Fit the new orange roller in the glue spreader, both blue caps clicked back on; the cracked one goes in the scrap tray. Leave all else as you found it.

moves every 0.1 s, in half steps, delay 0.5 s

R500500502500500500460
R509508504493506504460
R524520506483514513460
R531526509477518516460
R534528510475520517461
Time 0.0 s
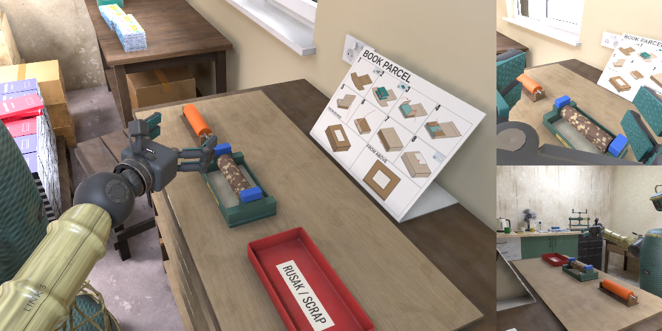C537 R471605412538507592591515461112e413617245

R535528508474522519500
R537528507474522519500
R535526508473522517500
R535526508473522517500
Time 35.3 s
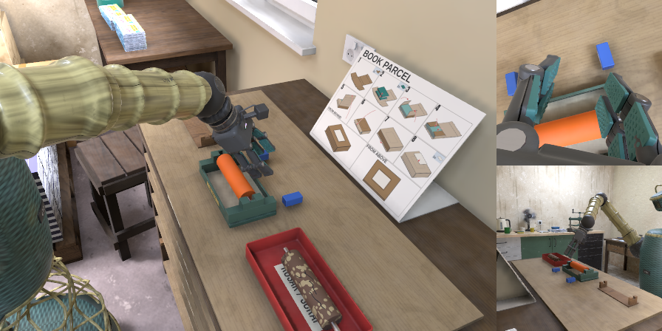C537 R511636434552582524498529404054e436545317

R534520489481470490500e520520497
R533520492481472490500e520520497
R525516494488482493500e514514498
R517512496495492497500
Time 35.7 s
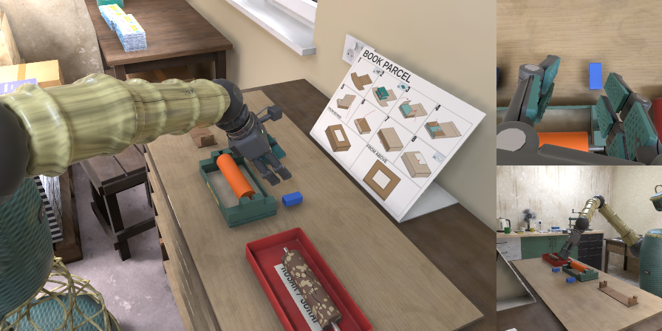C537 R520639432551582524522514404054e441550316

R510506498
hold
hold
hold
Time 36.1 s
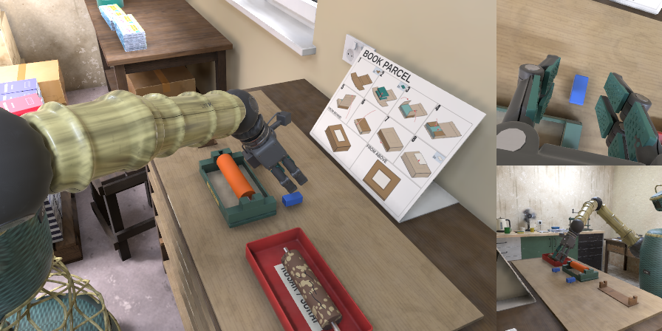C537 R526643430552582523541500409054e445554316

R498520500500502500486
R500540502
R502544501
R502538501
R500528500e511510503
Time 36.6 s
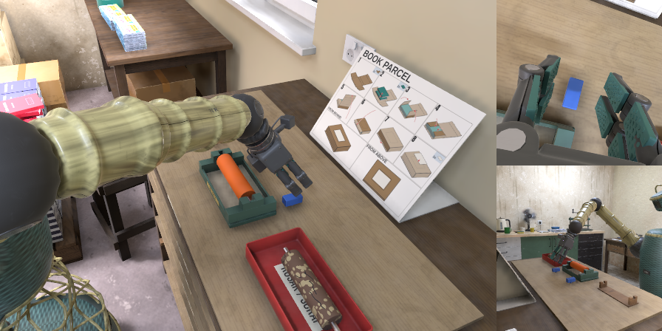C537 R528644430552582524542500409054e446555315

R498518500
R498510500
hold
hold
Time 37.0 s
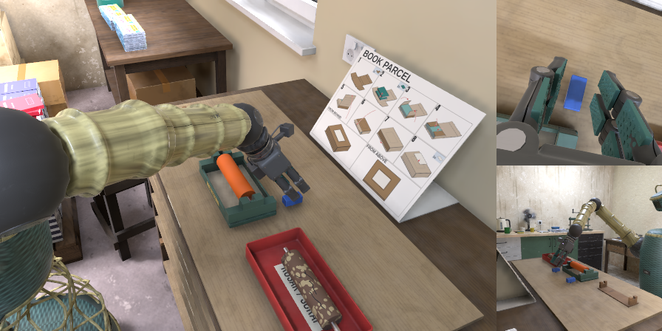C537 R528651430552582523541500409040e448556318

hold
R500498500500500500474
hold
hold
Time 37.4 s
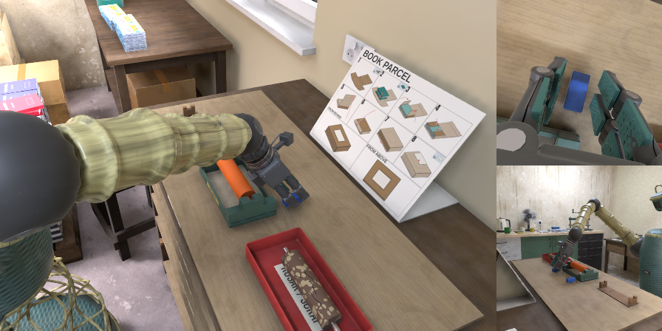C537 R528655430552582523541500409040e449557318

hold
R500496502
R500472502
R496444499500500500490
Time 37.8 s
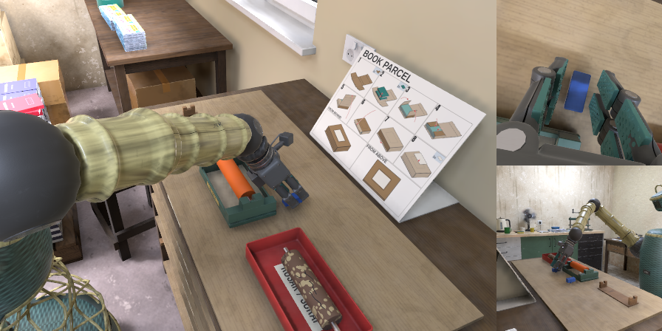C537 R528655430552582523541500409021e449557318

R482418492e468482471
R463412485e458482457
R435440471e449482447
R412474463500498500500
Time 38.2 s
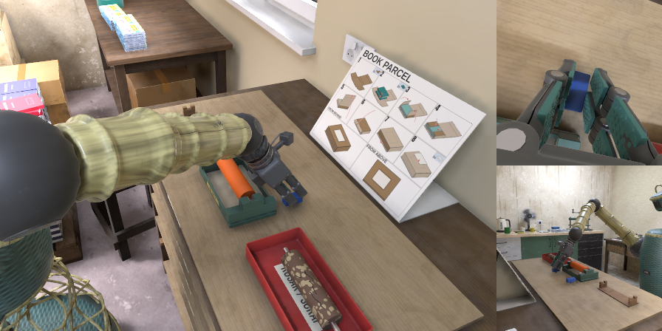C537 R528653430552582523541500409021e448556318

R414496464
R431504472
R454506483
R470504489e489504480
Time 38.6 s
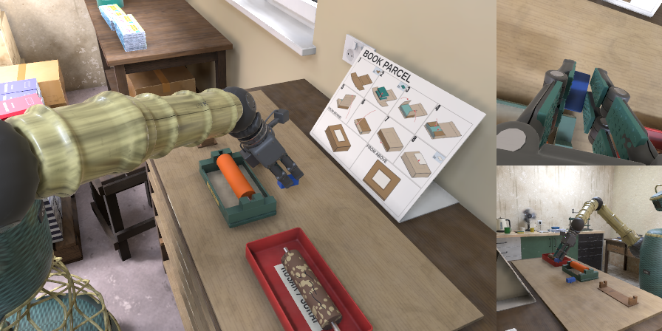C537 R520637427552582523541500409021e440552310

R484502494
hold
hold
hold
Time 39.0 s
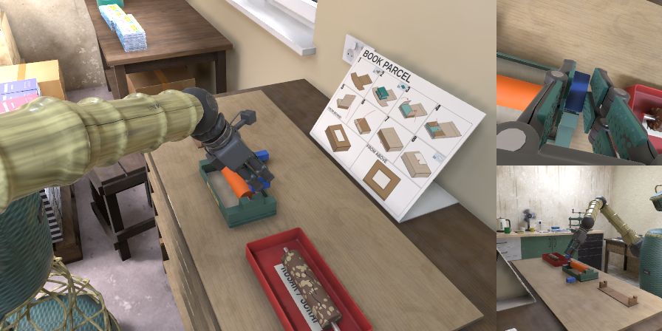C537 R505637420552582524542500409021e431550301

R499510496
R499520494
R499524496
R500520500
